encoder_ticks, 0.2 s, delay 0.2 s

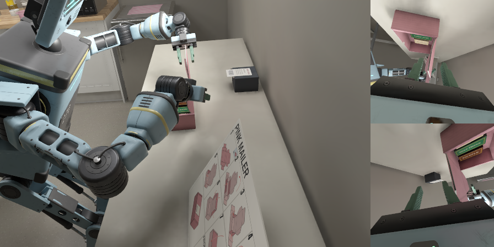R joints 105 40 -69 104 -100 50 1, 593 -54 1017, 43 69 -58, -87 49 -5, 50. L joints 106 58 -67 79 132 -81 105, 564 284 1015, 2 -81 -58, 100 -3 7, 44. Torso joints 386. Base. Camera 542 -958 1537, -1 82 -57, 99 -5 -9
3248,2507,1260,3236,909,2615,2054,50,3249,2710,1288,2944,3549,1130,3243,44,386,0,0,2048

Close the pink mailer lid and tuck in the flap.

3243,2532,1255,3337,700,2664,2338,50,3195,2677,1317,2982,3594,1211,3251,26,386,0,0,2048
